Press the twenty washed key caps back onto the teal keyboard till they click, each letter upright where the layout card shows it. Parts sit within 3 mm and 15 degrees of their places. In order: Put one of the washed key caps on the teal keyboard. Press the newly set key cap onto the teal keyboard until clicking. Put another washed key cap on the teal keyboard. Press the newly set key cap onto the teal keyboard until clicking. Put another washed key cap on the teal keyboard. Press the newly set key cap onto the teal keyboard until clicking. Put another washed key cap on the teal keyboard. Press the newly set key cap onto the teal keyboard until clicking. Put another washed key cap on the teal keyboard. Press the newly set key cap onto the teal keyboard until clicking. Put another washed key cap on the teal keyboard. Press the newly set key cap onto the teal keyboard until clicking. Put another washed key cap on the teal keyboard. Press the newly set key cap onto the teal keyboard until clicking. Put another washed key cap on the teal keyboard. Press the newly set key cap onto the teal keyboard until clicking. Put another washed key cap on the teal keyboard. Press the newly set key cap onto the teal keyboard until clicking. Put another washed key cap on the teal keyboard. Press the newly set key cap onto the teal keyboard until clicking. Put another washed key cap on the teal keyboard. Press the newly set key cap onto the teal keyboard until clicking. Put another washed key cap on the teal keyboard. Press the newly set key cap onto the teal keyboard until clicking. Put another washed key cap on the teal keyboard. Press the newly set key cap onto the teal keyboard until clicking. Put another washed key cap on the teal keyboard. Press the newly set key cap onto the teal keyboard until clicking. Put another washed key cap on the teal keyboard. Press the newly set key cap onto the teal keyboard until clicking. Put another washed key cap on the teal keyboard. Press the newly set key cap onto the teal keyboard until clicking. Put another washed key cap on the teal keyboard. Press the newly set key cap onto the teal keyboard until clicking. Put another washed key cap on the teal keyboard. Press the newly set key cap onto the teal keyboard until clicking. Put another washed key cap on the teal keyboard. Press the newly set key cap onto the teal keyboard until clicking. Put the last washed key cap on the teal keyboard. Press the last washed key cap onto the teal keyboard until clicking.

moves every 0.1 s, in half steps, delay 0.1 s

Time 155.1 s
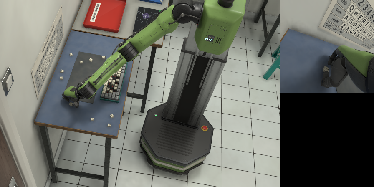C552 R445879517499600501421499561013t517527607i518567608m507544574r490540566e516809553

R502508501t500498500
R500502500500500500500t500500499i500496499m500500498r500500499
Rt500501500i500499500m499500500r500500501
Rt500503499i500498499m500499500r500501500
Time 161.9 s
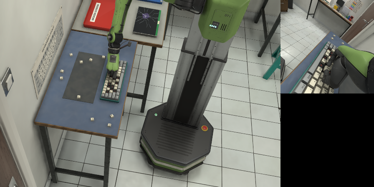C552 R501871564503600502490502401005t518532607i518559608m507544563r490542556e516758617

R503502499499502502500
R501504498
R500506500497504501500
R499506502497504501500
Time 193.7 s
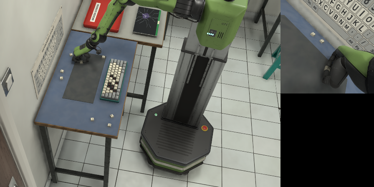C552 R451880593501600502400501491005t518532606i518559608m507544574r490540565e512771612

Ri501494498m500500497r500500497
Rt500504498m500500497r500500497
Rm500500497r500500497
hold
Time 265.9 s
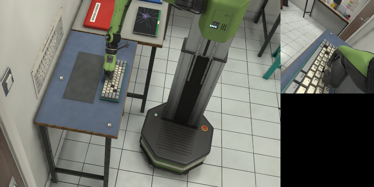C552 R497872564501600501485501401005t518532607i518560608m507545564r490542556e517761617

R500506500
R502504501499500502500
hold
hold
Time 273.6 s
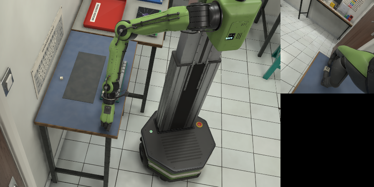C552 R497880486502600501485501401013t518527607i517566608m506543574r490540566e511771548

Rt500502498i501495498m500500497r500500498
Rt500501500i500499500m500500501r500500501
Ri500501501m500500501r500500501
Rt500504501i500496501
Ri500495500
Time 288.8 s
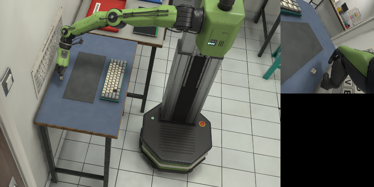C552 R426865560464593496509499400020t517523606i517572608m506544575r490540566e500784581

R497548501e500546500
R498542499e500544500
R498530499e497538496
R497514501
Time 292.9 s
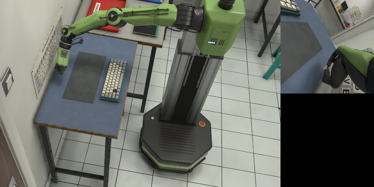C552 R426860560463593497507500400004t518533606i518559609m506545563r490543556e500778581

R503452499e500456500
R503452499e500456500
R503454499e500456500
R503456499e500456500
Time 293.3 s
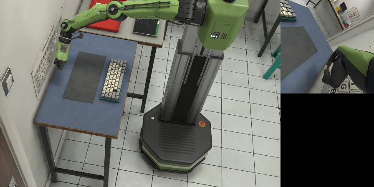C552 R426852560463593497507500400004t518533606i518559609m506545563r490543556e500771581

R503462499e502460501
R502472501e504470502
Re502486501
hold
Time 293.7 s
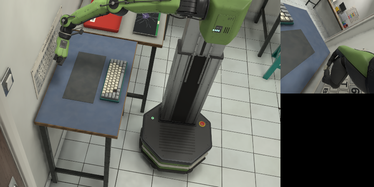C552 R426845560463593498507500400004t518533606i518559609m506545563r490543556e500762581

hold
hold
hold
R504512493501508498500
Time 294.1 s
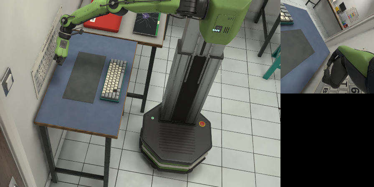C552 R426845560463593498506500400004t518533606i518559609m506545563r490543556e500762581

R507528483504516497500
R513544473505526496500
R519552465506534497500
R526554464506538497500
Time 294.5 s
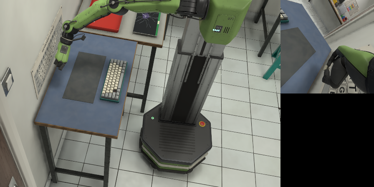C552 R428852556466594505493503400004t518533606i518559609m506545563r490543556e500762582

R533548465505538498500
R538542468504536500500
R541536470504536502500
R546530475504536502500
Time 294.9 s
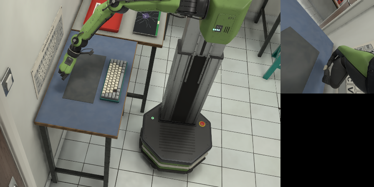C552 R436863549470593519463507407004t518533606i518559609m506545563r490543556e501761584

R551524478503536504500
R559520480502536505500
R564516483499538506500
R568510485499538506500
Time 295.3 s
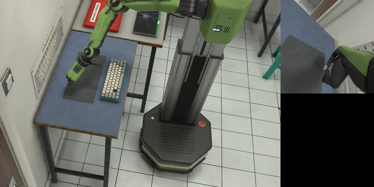C552 R448868545473592527439506421004t518533606i518559609m506545563r490543556e502762586

R569506486499536506500
R571502491499536506500
R572500494499538506500
R572498494499538506500
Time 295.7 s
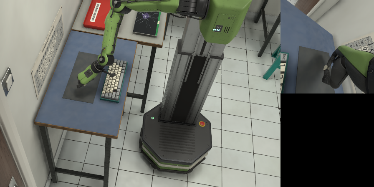C552 R463868543477592533420501440004t518533606i518559609m506545563r490543556e505767589

R572498494497538505500
R569498495498538504500
R569496495500538504500
R570494493501538503500
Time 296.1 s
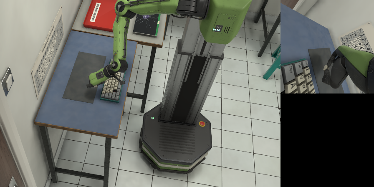C552 R476867541482592536408498461004t518533606i518559609m506545563r490543556e510774591

R569494490499538502500
R568494489500538500500
R566498493500538500500
R560506494499538497500
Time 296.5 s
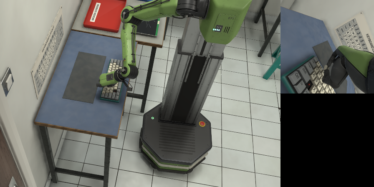C552 R491866540492592539401497488004t518533606i518559609m506545563r490543556e518785590

R552516497499536497500
R539522499499530497500
R527522501501520498500
R513514501501510498500
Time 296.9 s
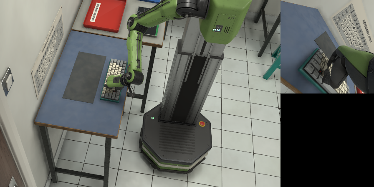C552 R501869539503592539401498512004t518533606i518559609m506545563r490543556e527794586

Rt500503499i501494496
hold
hold
hold
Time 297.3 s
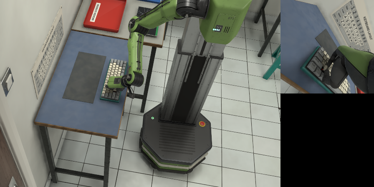C552 R502871539505592539401499515004t518532607i518559608m506545563r490543556e528796585

R500502500
hold
hold
hold
R501504498500502500500
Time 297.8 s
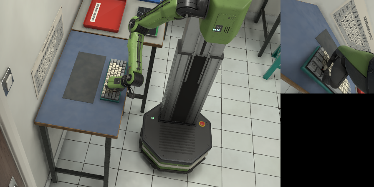C552 R502871539505592539401499515004t518532607i518559608m506545563r490543556e528796585

R501506498
R501506498500502500500
R500504500
R500504500500502500500
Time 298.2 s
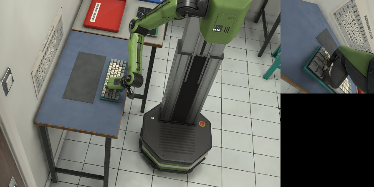C552 R502872539506592539401500516004t518532607i518559608m506545563r490543556e529797585

R500504500
hold
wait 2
Rt500502499i500497499
Rt500500499i500499500
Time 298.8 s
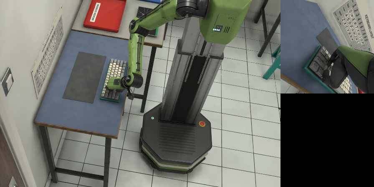C552 R502873539506592539401500517004t518532607i518559608m506545563r490543556e529798584

Rt500498500i500502500
Rt500497500i500503499
Rt500496501i500504500
Rt500498500i499504500m500499503r500499502
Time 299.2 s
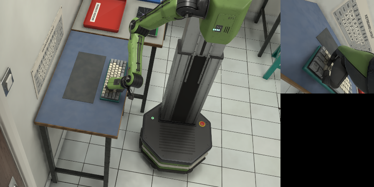C552 R502873539506592539401500517007t518531607i518560608m506545563r490543556e529798584

Rm500499506r500499505
Rt500501499r500499505
R501498498m500500506r500499506
R501494498502500501500m500500506r500499505
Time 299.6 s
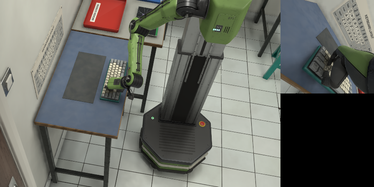C552 R502873539506592539401500517010t518529607i518564608m506544568r490542561e529798584

R510492499500500500500r500499504
R528494499497500496500
R533500502497502496500
R520504502499502497500r500500501
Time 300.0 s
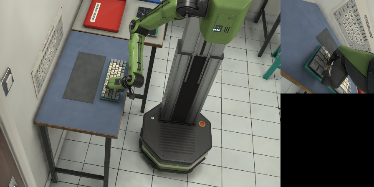C552 R506871539508592538401501517010t518529606i518564608m506543574r490540565e531798585

R506508501499500497500
R501510498
R500512500
R502512501498500499500
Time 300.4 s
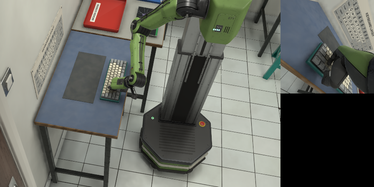C552 R507873539509592538402502518009t518529606i518564607m506543574r490541566e531798585

R502512501
Ri500501502
hold
Ri500501503
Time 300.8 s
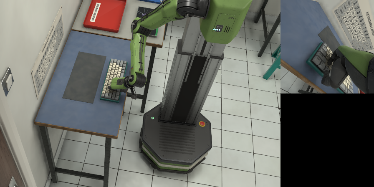C552 R507873539509593537402502518009t518529606i518564606m506543574r490541566e531798585

hold
R503498499i499501504
R503480499501498503500
R508462514502498505500t499491500i498511502
R521452532498498508500t498486504i498518503
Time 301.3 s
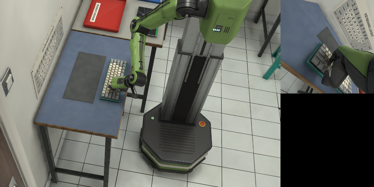C552 R508869540507593537401501517013t517528606i517567610m506543574r490541566e530797587

R531446551493496508500t497483512i498522514
R534438562493494508500t498482517i499514515
R536432568493494508500t500488513
R535428565493494505500t501493506i500502503
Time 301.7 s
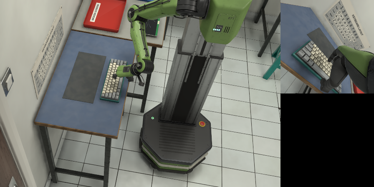C552 R514856552501595532401496513046t515506623i515589625m506543574r490541566e525783600

R531436556495496504500
R524452543496498503500t501498500
R515472527
Rt499499500
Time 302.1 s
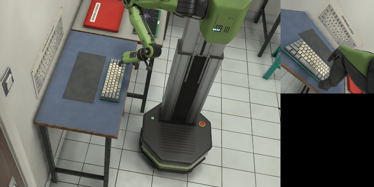C552 R519846561498596529401494511049t516504624i515591626m506543574r490541566e519771606

hold
hold
R502500501
hold
hold
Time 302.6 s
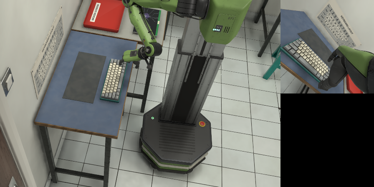C552 R519845561498596529401495512049t515503624i515591626m506543574r490541566e519770606

hold
R500500500500498500500
hold
hold
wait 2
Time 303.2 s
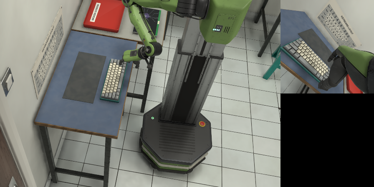C552 R519845561498596529401495511049t515503624i515591626m506543574r490541566e518769606

hold
hold
hold
hold
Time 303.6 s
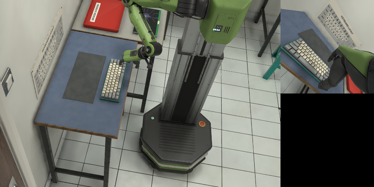C552 R519845561498596529401495511049t515503624i515591626m506543574r490541566e518769606

hold
hold
hold
hold
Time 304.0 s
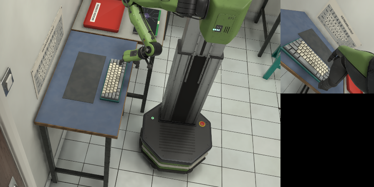C552 R519845561498596529401495511049t515503624i515591626m506543574r490541566e518769606

done
